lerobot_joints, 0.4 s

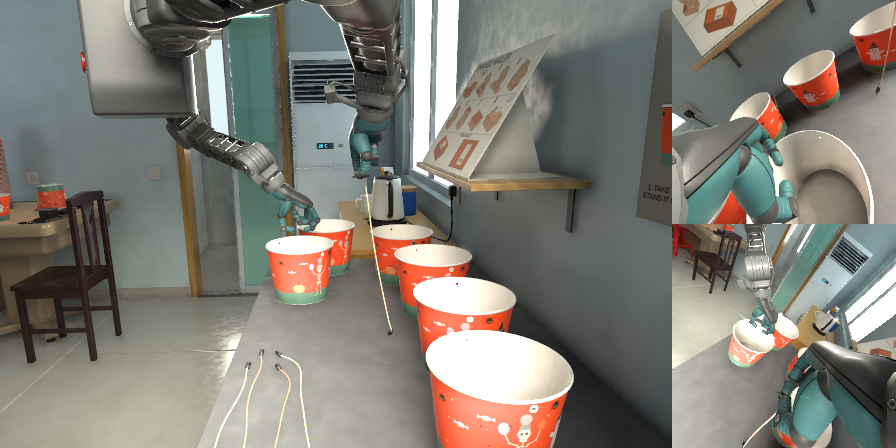R joints 90 79 -107 135 91 -42 -22, 363 -183 345, 1 1 -100, 30 95 1, 0, tips 18 38 105, 19 54 107, 7 46 63, -10 43 56. L joints 24 58 -74 131 2 -63 69, 345 148 172, 0 0 -100, -97 26 0, 12, tips 17 -28 106, 17 -66 108, 7 -44 74, -10 -40 66. Torso joints 555. Base. Camera -37 -962 453, 39 89 -21, 91 -41 -2
{"right_j1.pos": 90.0, "right_j2.pos": 78.5, "right_j3.pos": -107.2, "right_j4.pos": 134.6, "right_j5.pos": 90.7, "right_j6.pos": -41.9, "right_j7.pos": -22.0, "right_grip.pos": 0, "right_thumb_x.pos": 18.0, "right_thumb_y.pos": 38.1, "right_thumb_z.pos": 105.1, "right_index_x.pos": 19.3, "right_index_y.pos": 54.5, "right_index_z.pos": 106.9, "right_middle_x.pos": 6.7, "right_middle_y.pos": 45.5, "right_middle_z.pos": 62.8, "right_ring_x.pos": -10.1, "right_ring_y.pos": 43.2, "right_ring_z.pos": 56.0, "left_j1.pos": 23.6, "left_j2.pos": 58.3, "left_j3.pos": -74.3, "left_j4.pos": 130.7, "left_j5.pos": 2.5, "left_j6.pos": -62.9, "left_j7.pos": 68.9, "left_grip.pos": 12, "left_thumb_x.pos": 17.3, "left_thumb_y.pos": -28.2, "left_thumb_z.pos": 106.2, "left_index_x.pos": 17.4, "left_index_y.pos": -65.8, "left_index_z.pos": 107.9, "left_middle_x.pos": 6.5, "left_middle_y.pos": -43.7, "left_middle_z.pos": 74.0, "left_ring_x.pos": -10.1, "left_ring_y.pos": -40.4, "left_ring_z.pos": 66.0, "t1.pos": 554.8, "forward.pos": 0.0, "left.pos": 0.0, "turn_left.pos": 0.0}

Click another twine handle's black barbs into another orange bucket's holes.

{"right_j1.pos": 91.3, "right_j2.pos": 74.7, "right_j3.pos": -110.3, "right_j4.pos": 134.0, "right_j5.pos": 83.9, "right_j6.pos": -39.1, "right_j7.pos": -12.5, "right_grip.pos": 0, "right_thumb_x.pos": 19.2, "right_thumb_y.pos": 53.2, "right_thumb_z.pos": 97.9, "right_index_x.pos": 23.3, "right_index_y.pos": 35.5, "right_index_z.pos": 90.0, "right_middle_x.pos": 6.7, "right_middle_y.pos": 45.5, "right_middle_z.pos": 62.7, "right_ring_x.pos": -10.1, "right_ring_y.pos": 43.2, "right_ring_z.pos": 56.1, "left_j1.pos": 23.5, "left_j2.pos": 58.3, "left_j3.pos": -74.3, "left_j4.pos": 130.5, "left_j5.pos": 2.4, "left_j6.pos": -62.8, "left_j7.pos": 68.9, "left_grip.pos": 12, "left_thumb_x.pos": 16.5, "left_thumb_y.pos": -27.7, "left_thumb_z.pos": 106.7, "left_index_x.pos": 17.3, "left_index_y.pos": -65.5, "left_index_z.pos": 107.9, "left_middle_x.pos": 6.5, "left_middle_y.pos": -43.8, "left_middle_z.pos": 74.2, "left_ring_x.pos": -10.2, "left_ring_y.pos": -40.9, "left_ring_z.pos": 65.6, "t1.pos": 555.9, "forward.pos": 0.0, "left.pos": 0.0, "turn_left.pos": 0.0}
